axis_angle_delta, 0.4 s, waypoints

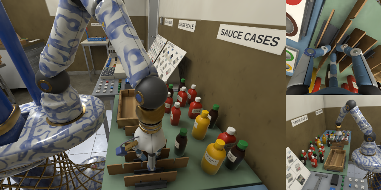R 302 -345 65, 0 -1 -100, 33 94 -1, 17, tips 0 -16 147, 14 8 147, -15 9 147. Base. Camera 180 -561 465, 36 77 -53, 91 -42 0

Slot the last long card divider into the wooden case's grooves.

position: 0.0 -0.1 -0.4; rotation: 0.65 0.44 -0.62 0.7; gripper: 0.1; thumb: 0.0 1.0 0.0; index: -0.8 -0.5 0.0; middle: 0.6 -0.4 0.0
base: 0.0 0.0 0.0
